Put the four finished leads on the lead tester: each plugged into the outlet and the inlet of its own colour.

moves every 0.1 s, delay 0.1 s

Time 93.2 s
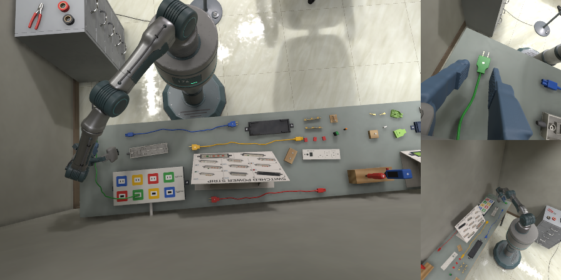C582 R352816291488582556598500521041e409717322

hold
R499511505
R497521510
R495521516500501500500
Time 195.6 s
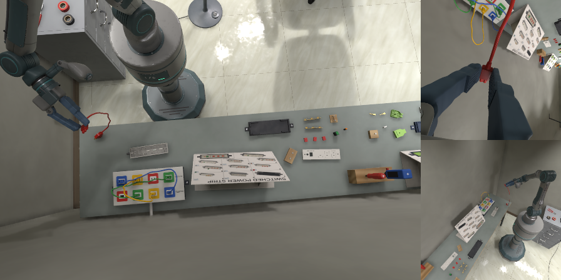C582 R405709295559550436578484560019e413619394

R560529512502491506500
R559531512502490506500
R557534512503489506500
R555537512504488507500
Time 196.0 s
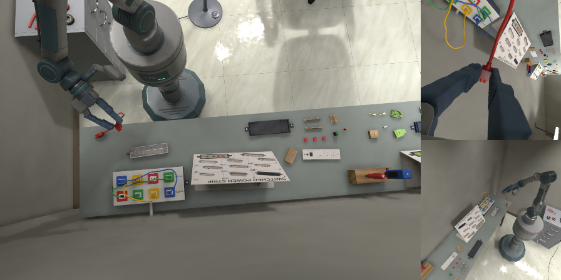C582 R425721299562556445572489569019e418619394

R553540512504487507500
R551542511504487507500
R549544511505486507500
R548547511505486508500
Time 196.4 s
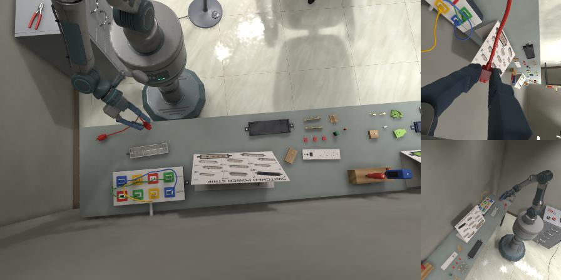C582 R446738303564565460559491580019e420620384

R545549510505485509500
R543551510504485510500
R541552510504484510500
R540553511503484510500
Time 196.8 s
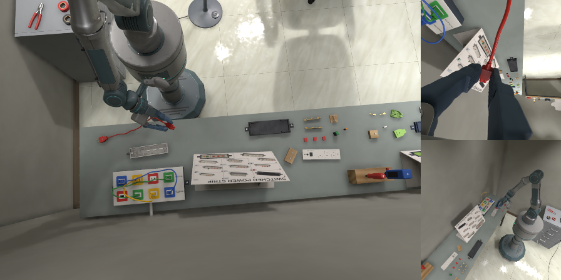C582 R463758307562576478542492590019e425626367

R539553510502484511500
R538554509501484511500
R537554510500484511500
R535555510499484511500
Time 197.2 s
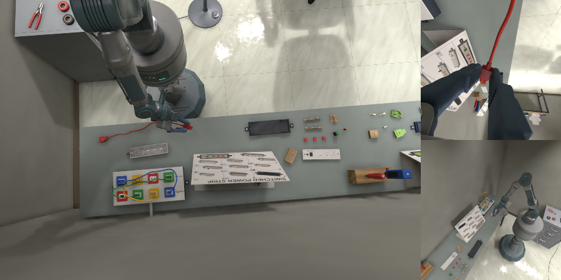C582 R480783311551586494519495598019e438637349

R533556509498484511500
R531556509498484511500
R527556508498486510500
R523553508499488509500
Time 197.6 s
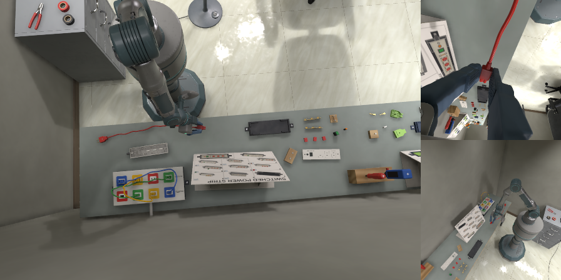C582 R491803314540592502500498600019e456653337

R516547506500491506500
R511539504501494504500
R505530503
R501521502501499501500
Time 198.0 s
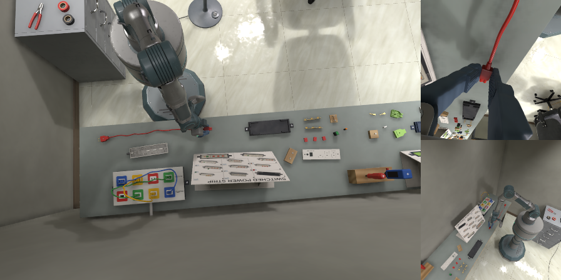C582 R497821315533594506491497600019e466668330

R499512502500500501500
R499506501
hold
hold
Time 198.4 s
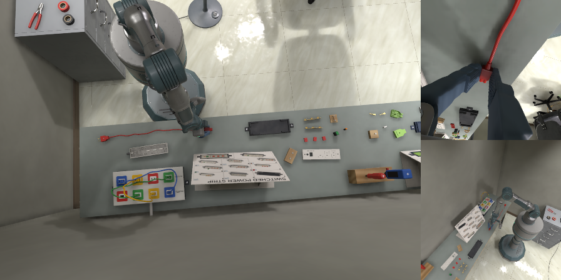C582 R497824315532595506491496600019e467671329

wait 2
R498500501500500500513
R497499501501499500500
R497498502
R498493503500500500500
R499481504
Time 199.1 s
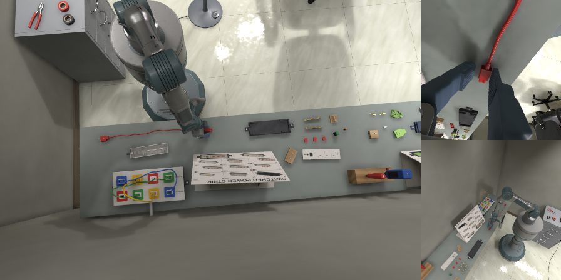C582 R496824315532594507490495599032e467670329

R499470504
R498476503
hold
R499499501
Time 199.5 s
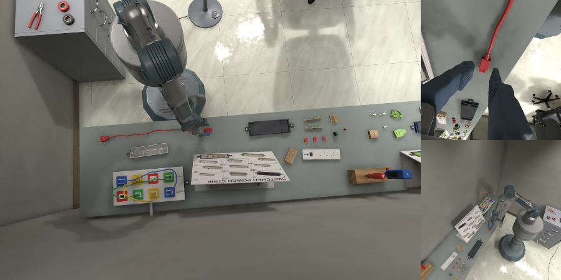C582 R496815316532595507491496599032e465663333

hold
hold
R499487501502507499500
R499477500504514497500
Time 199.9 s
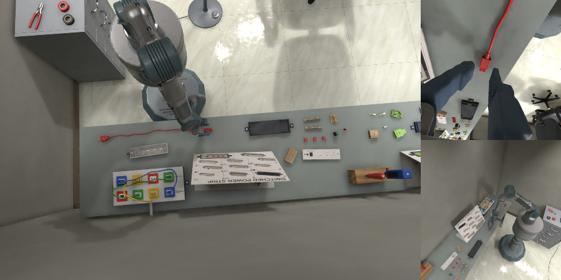C582 R496816316532594507491496599032e465662333

R499476500507522496500
R499484500511526496500
R499489500513529497500
R498489499513529497500
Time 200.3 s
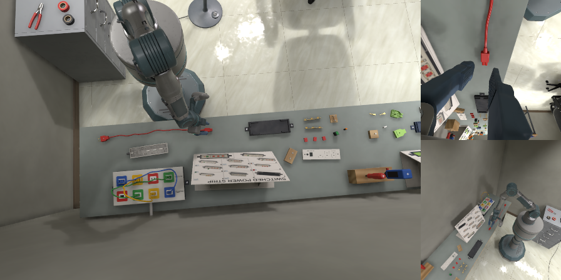C582 R496808316538592507522484596032e460657335

R498489499513529496500
R497489498514528496500
R496491497515528496500
R496492497515528496500
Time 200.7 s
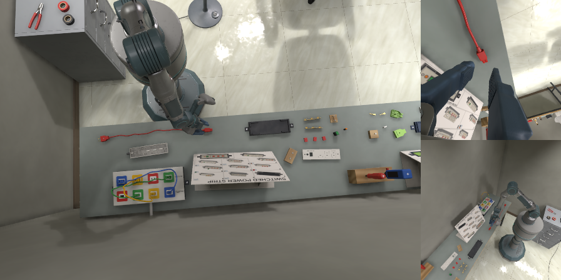C582 R496804315545589507556466575032e456656335

R495493496515528497500
R494494496515528497500
R493496495516527497500
R493498495516527496500
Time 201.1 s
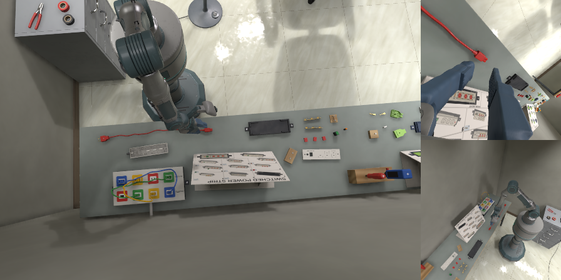C582 R494802313552585506577450539032e451656333

R494500495517527496500
R494501495517527496500
R494501495517526497500
R494502495518526497500
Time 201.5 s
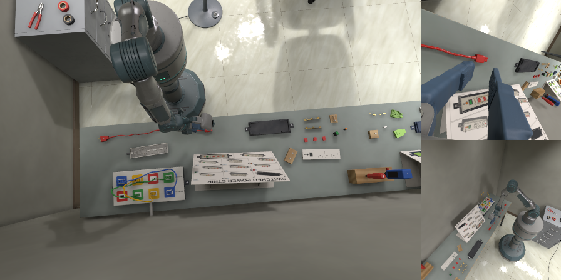C582 R492802311558581505581442496032e447658330

R496504496519525496500
R497505496519525496500
R498506496519525496500
R498506497520524496500
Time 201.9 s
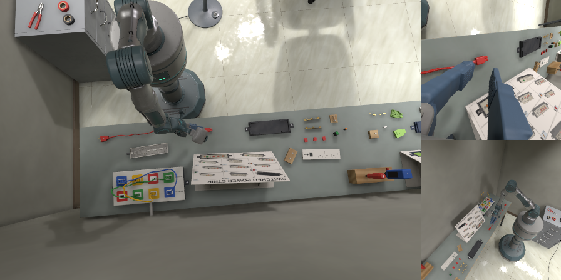C582 R490804309564577504569445453032e444663326

R499507499521524496500
R500507499521523496500
R501507499521523496500
R502508499522522496500
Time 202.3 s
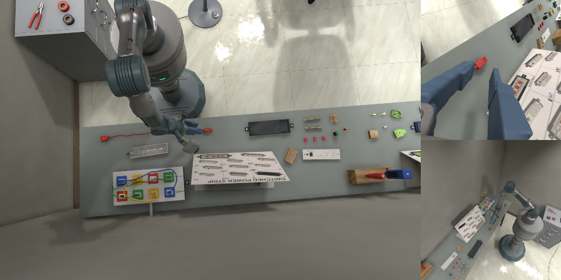C582 R490807308570572504545461420032e442669321

R502508501522522496500
R502509501522522496500
R503512501521519496500
R505515501518515497500
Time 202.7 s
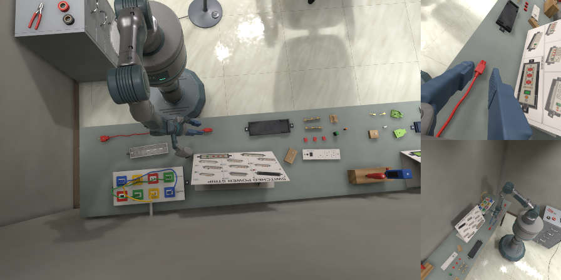C582 R491811307575566503515487402032e440676318

R504511501511509498500
hold
hold
hold
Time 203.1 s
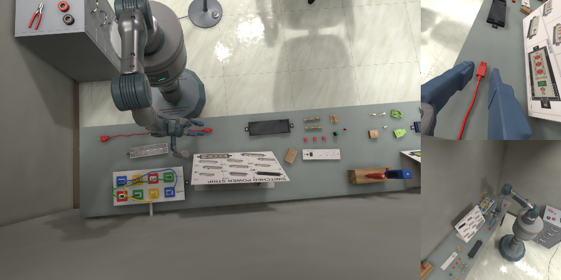C582 R493815307577564503504501400032e441680316

hold
hold
R498499500
hold
hold
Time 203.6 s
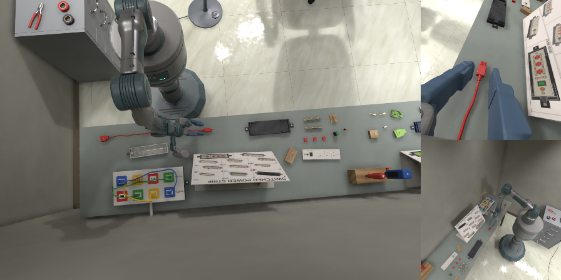C582 R492815307577564503504500400032e440680316

hold
R504511504
R508521506500499500500
R513521508
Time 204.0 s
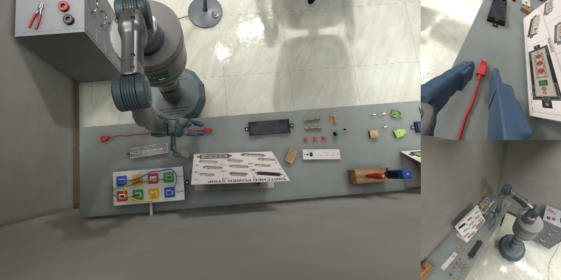C582 R494821308577564504505501400032e442684314

R515512506
R512506505
R506505503
hold
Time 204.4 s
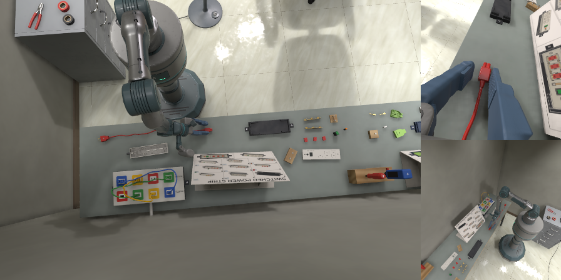C582 R498824310577564504505500400032e447688314

hold
R499500501500500500479
hold
hold
hold
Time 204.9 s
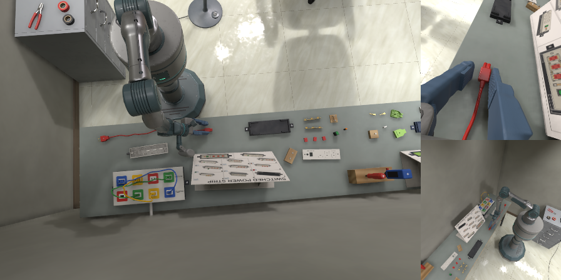C582 R498824310577564504505500400021e447688314

hold
hold
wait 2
R493482500496499501500
R487463498492498501500
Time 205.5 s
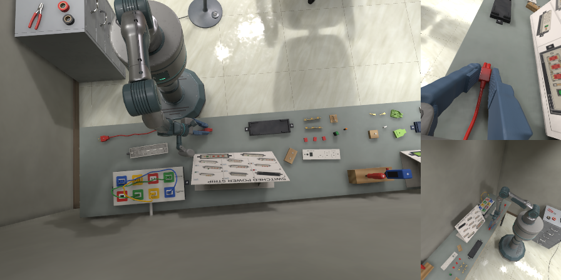C582 R498823310577564504505500400020e446687314

R482444497486497502500
R480439498483495503500
R478435497479493505500
R478435496478492506500
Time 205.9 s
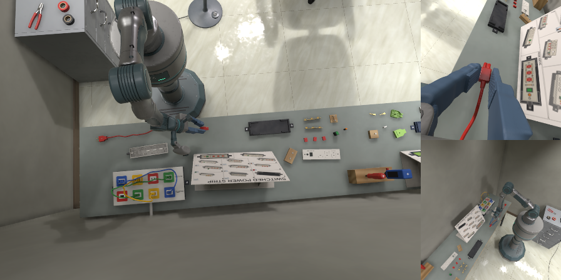C582 R490799308574567493512476404020e440662325

R477434495476492506500
R476435494475493507500
R470438491474494508500
R465442487475496509500
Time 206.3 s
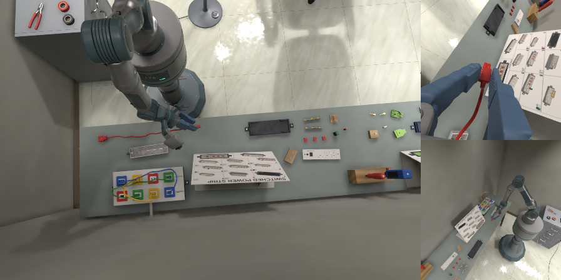C582 R481776306569569478523451416020e433638347

R457450482476498510500
R451457477477500511500
R444467473479502513500
R440476470481503514500
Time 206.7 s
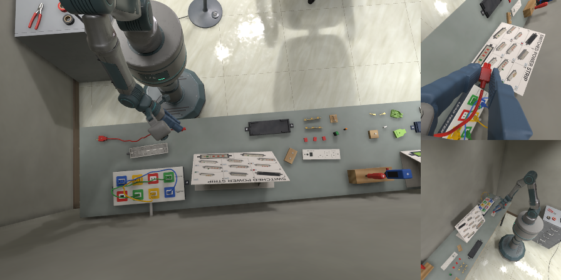C582 R464757299560568457534430437020e425627366

R438484468484503515500
R438490466486502516500
R437493466487502517500
R437494467488502518500
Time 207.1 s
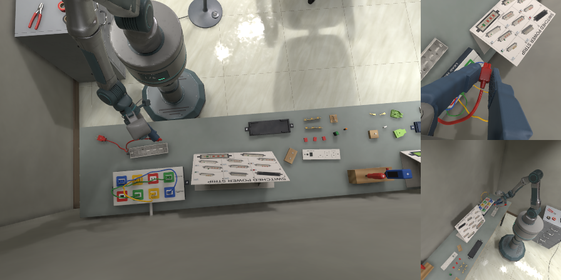C582 R439752286544568442548427452020e418626369

R437493467489501519500
R437493467490500519500
R438495464491499519500
R441497461491499520500
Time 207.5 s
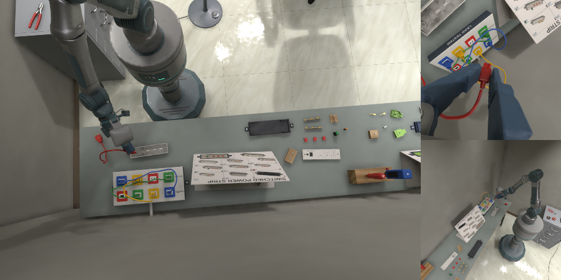C582 R414749273528568432566435462020e412628367

R448501454492497520500
R457505448493494520500
R470511442494491520500
R483517439494489520500
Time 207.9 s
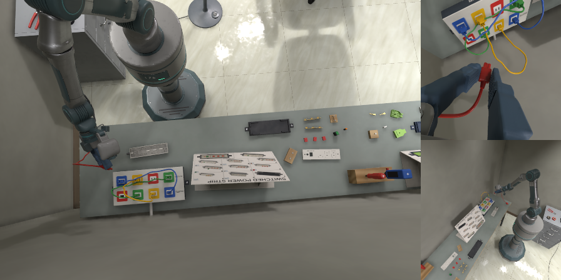C582 R394750254515566427584452473020e406635355

R496524438495488520500
R505530440496487519500
R508541449498486518500
R507551460500487517500
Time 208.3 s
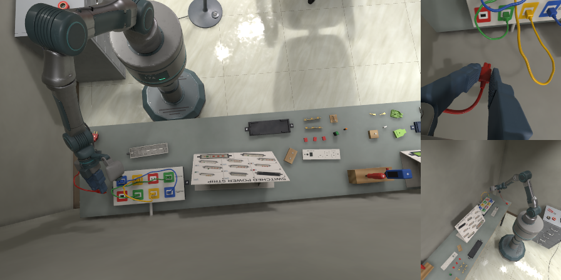C582 R392763228510566426597478494020e404650337

R505561478502488515500
R503566494505490513500
R502564505506493509500
R501558510506496505500
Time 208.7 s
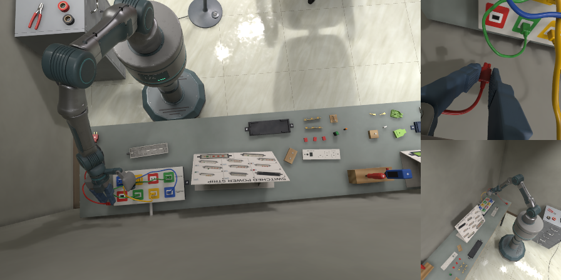C582 R393784222508571430600495507020e403667325

R502547512506498502500
R501535512505499501500
R501519508
R501507505
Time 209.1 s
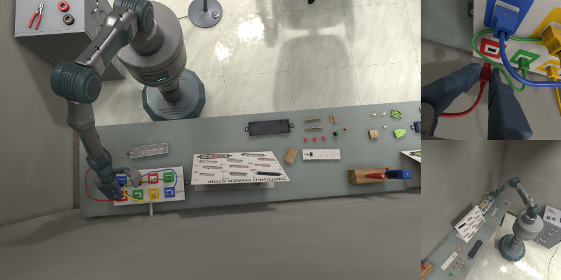C582 R392802226508576436600497510020e402675320

hold
R502499502
hold
hold
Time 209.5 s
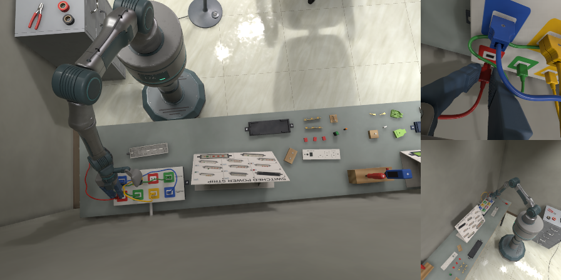C582 R393803226508577436600497509020e402676320

hold
hold
R501504503
R501509504500499501500
R501511504
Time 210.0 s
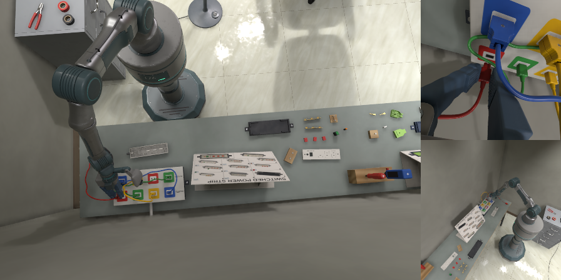C582 R393804227508577436600497510020e402677320

R501509502
R501510502
R500511501
R500508501
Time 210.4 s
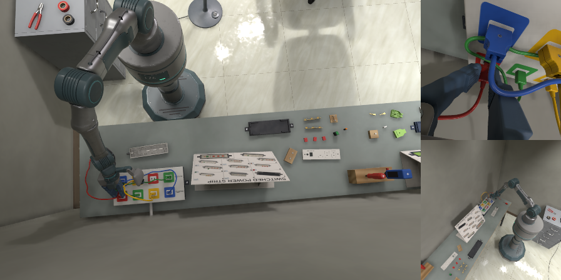C582 R393808227508577437599498510020e402680318

hold
R500504501499499500500
hold
hold
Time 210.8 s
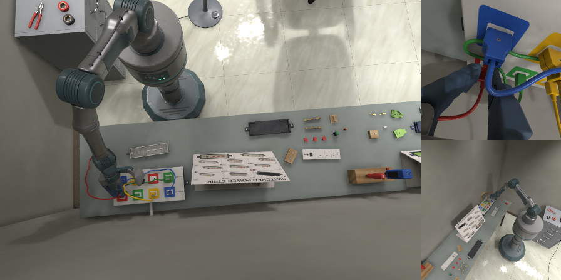C582 R393809227507577437599499510020e402680318

hold
hold
R500508501
R500514501
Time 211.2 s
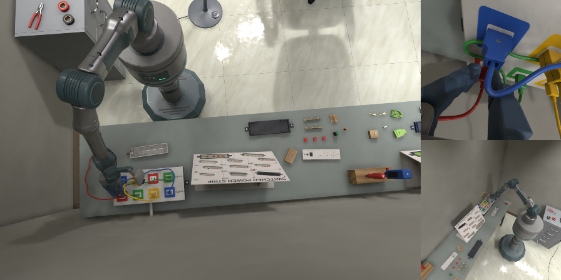C582 R393810227507577437599499510020e402681318

R500520501
R500524501
R500524502
R500526502
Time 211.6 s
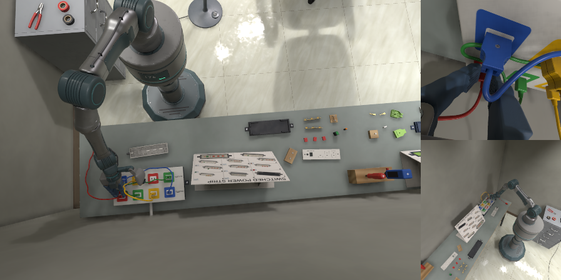C582 R393811227507575435600500510020e402683317

R500520502
R500512502
R500505502
R500499502
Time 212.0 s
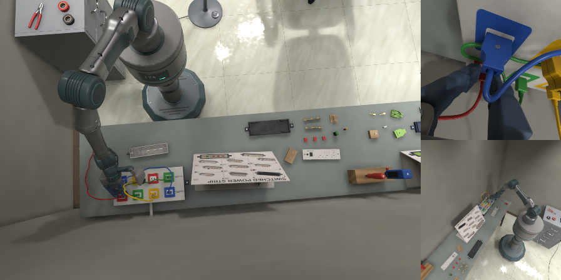C582 R393811227507576436600500510020e402682317

R500497503
hold
hold
R501497503500500500500
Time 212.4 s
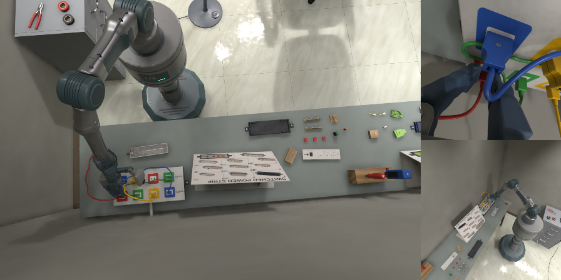C582 R393811227507577437599499510020e402681318

hold
hold
hold
R501497503499500500513
hold
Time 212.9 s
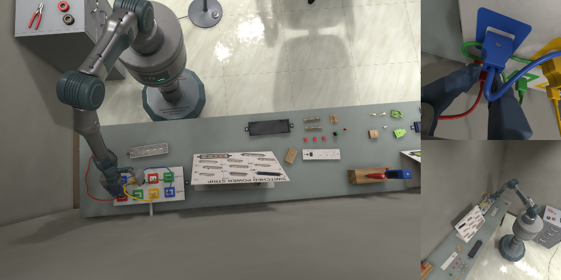C582 R393811227507577437600499510020e402681318

hold
R500499502
hold
hold
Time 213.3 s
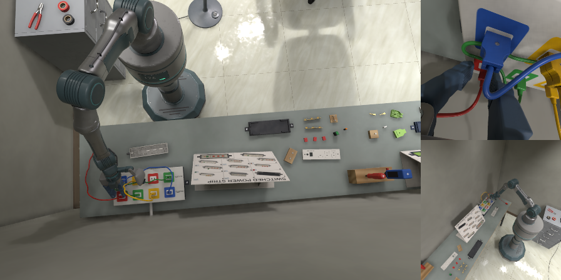C582 R393810227507577437600499510033e402681318

hold
R500484509499500499508
R500467517499499497500
R499450525497498492500
R498444529495496486500
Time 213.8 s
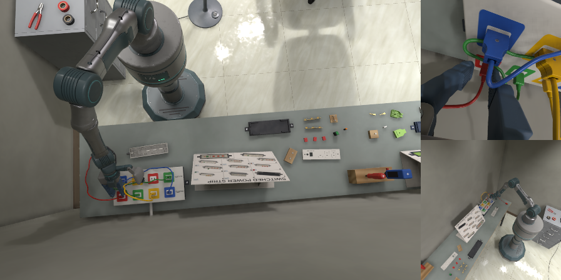C582 R393800232511575435599495511041e400671323

R493442532494494482500
R488443533495493479500
R478448532498493479500
R468456532501492479500
